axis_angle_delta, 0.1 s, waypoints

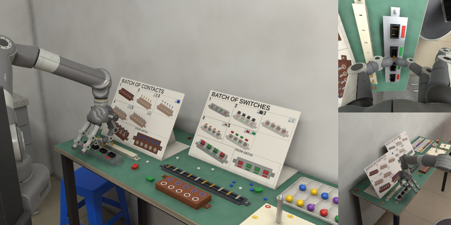R 538 -170 64, -5 4 -100, -78 63 7, 6, tips 0 -17 158, 30 116 164, 0 12 160, -30 116 164. Base. Camera -936 -588 760, 93 8 -35, 8 -100 -1

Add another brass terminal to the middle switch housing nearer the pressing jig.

position: 0.0 0.0 -0.4; rotation: -0.41 -0.01 0.91 0.6; gripper: 0.3; thumb: 0.0 0.1 -0.1; index: 0.0 0.4 -0.4; middle: 0.0 -0.1 0.0; ring: 0.0 0.0 0.0
base: -0.1 0.0 0.0
